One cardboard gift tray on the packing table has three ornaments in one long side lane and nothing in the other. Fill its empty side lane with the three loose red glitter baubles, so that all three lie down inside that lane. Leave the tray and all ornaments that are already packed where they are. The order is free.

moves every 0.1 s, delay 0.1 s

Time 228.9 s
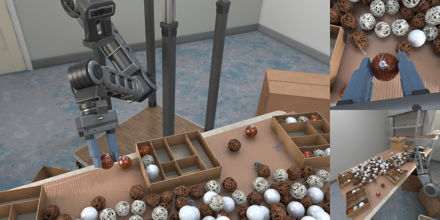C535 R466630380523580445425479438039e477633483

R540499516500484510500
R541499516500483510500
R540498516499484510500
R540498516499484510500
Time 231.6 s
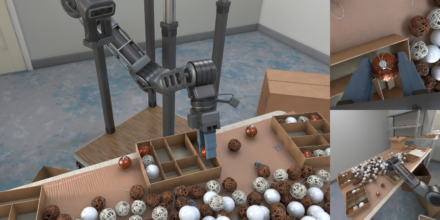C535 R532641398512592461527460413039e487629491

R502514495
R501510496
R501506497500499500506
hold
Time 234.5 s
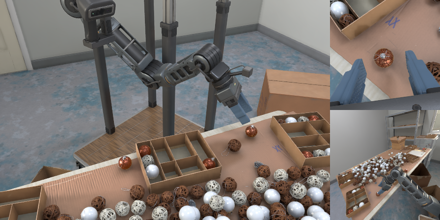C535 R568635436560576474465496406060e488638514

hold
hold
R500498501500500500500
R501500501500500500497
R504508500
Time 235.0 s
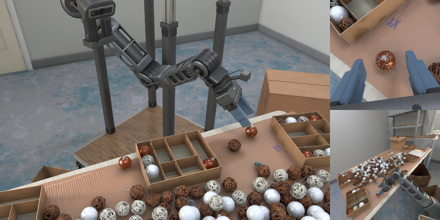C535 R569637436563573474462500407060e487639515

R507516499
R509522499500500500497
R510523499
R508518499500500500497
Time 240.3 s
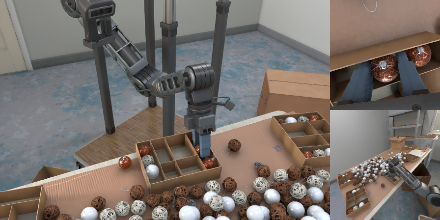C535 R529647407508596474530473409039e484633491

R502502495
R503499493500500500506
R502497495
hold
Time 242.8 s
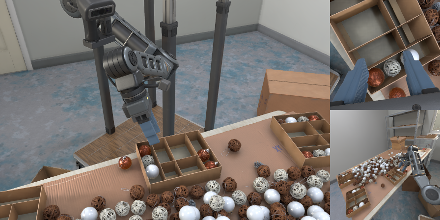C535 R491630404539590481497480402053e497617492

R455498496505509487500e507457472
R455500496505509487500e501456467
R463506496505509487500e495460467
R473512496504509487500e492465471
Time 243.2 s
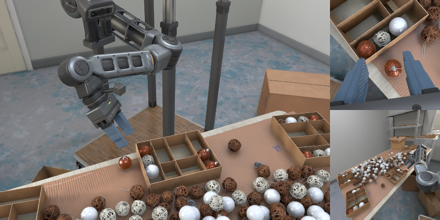C535 R472630402554582481480490402053e500598481

R486514497504508489500e494471479
R497512498503506492500e496476486
R501506500502503496500
hold
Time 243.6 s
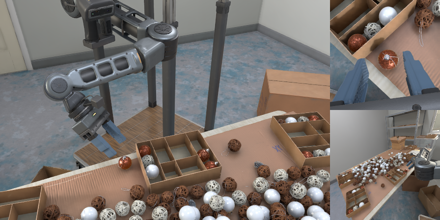C535 R467637401564574479470500405053e498585471

R500499501
hold
hold
hold
R504507500500500500497e501495500
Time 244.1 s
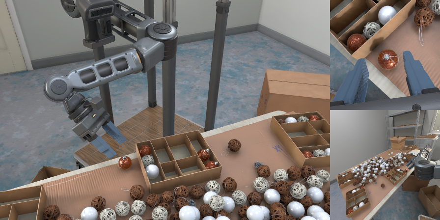C535 R467637401564574479469500405053e497585470

R507516498500501500496e502488499
R509521497e501488498
R509521497500500501500e500492498
R507517498500500501497e500497499
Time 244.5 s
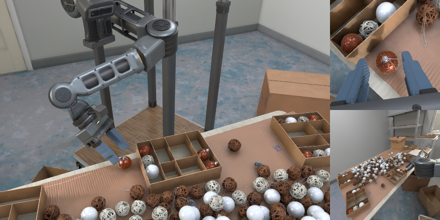C535 R470644399564574479469500405049e498581470

R505511499
R502504500
hold
hold
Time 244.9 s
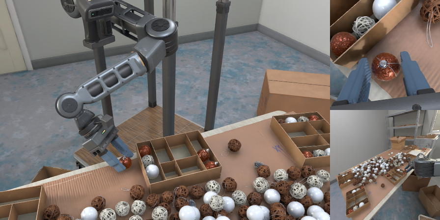C535 R472650398564574479469500405046e498581469

R500498501500500500497
R500498501500500500496
R500498501500500500497
hold
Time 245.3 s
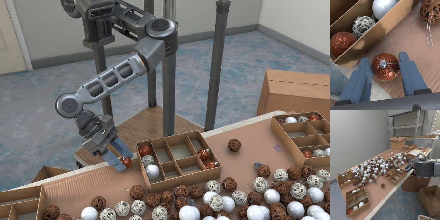C535 R472650398564574479469500405042e498581469

R500498501500500500497
hold
hold
hold
Re501507503
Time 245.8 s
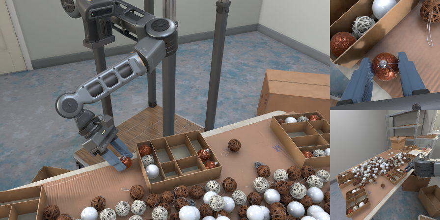C535 R472650398563574479469500405039e498581469

Re501517506
Re501527510
Re499528509
Re498528509
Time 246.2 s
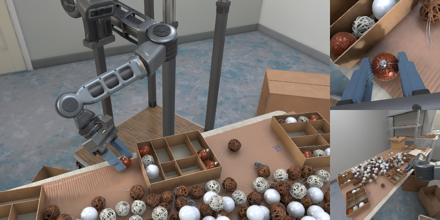C535 R472650398563575479469500405039e498588472

R500495501499500500500e498521507
R502486502499498502500e502500503
R505475503499496504500e506488503
R509467505499494508500
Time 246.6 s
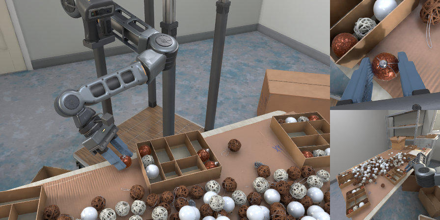C535 R472647399563575480470499405039e498595475

R516464507499492511500
R527466511499490513500
R536473514499489514500
R542483516499488515500
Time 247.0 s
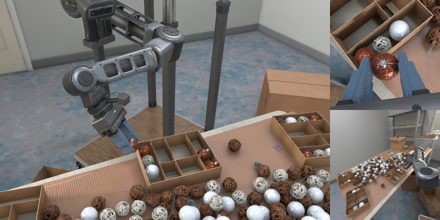C535 R480633401552584485482494402039e503590481

R545492517499488515500
R546498518499489514500
R546499518499489514500
R546500518499488514500
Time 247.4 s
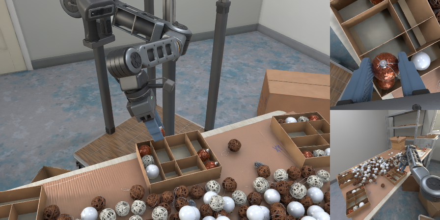C535 R499629408534594492501491400039e510592496

R544502517499488514500e506504522
R539504515499489514500
R532506513499489513500e499513510
R522508510499491511500e495519504
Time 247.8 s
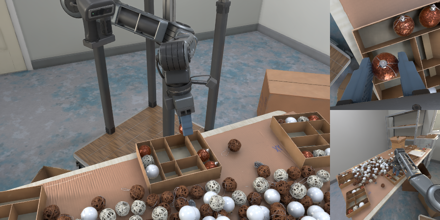C535 R518631415514599495520492402039e513594505

R513508506499494508500
R506504503500496504500
R501500502500499501500
R499498501
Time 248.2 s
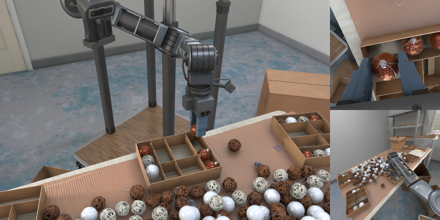C535 R525634418501600495531495405039e511600507

hold
hold
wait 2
R499499500
hold
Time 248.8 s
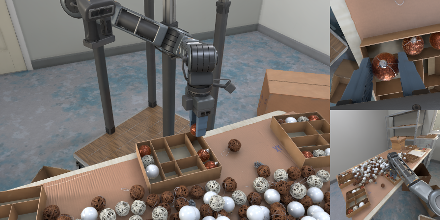C535 R525634418501600495531494405039e511600507

hold
hold
R501505502
R501513502
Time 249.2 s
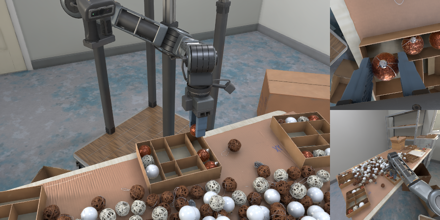C535 R525635418501600494531494405039e511600506

R501519501
R501520500
R500518500
R500514500
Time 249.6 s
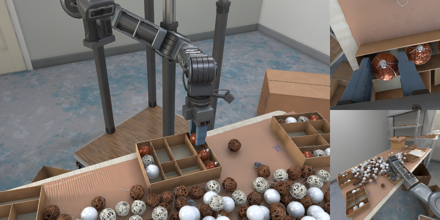C535 R525644418501600495531494405039e510604507

R500509501
R500506501501500500506
hold
hold
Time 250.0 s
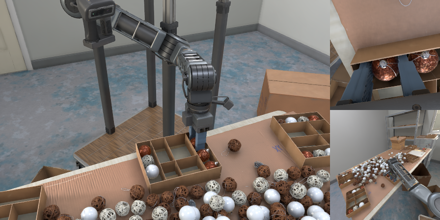C535 R525648417501600496531495405039e508607507

hold
hold
hold
R499491501
R499482502
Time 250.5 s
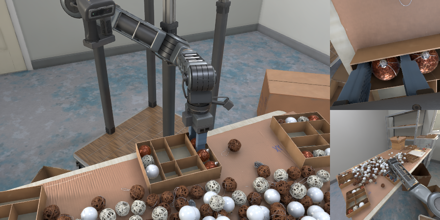C535 R525648417501600496531495405045e508607507

R500472502
R500466502499499500540e508480500
R500462502499500500540e510474500
R500461502500500500540e508475498
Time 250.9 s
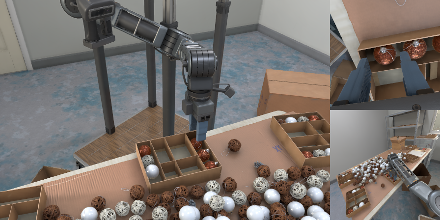C535 R525636418502600495531495405045e511601507

R500468501500500500540e505481496
R500478501500500500539e505482499
R500488501
hold
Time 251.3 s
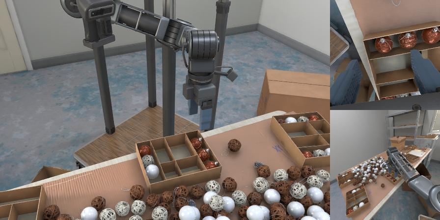C535 R525624418502600495531495405078e514592506

hold
hold
hold
hold
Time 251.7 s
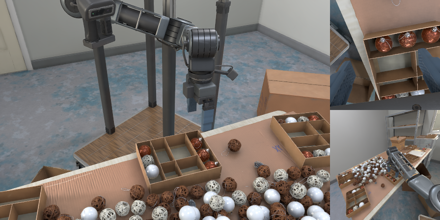C535 R525624418502600495531495405094e514591506

hold
hold
hold
hold
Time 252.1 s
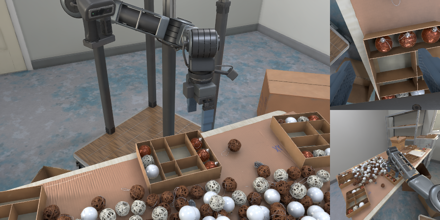C535 R525624418502600495531495405094e514591506

hold
hold
hold
hold
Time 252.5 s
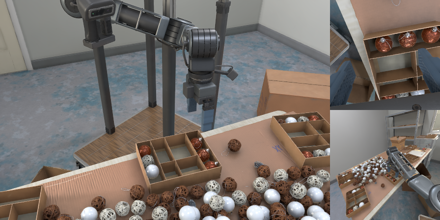C535 R525624418502600495531495405094e514591506

done
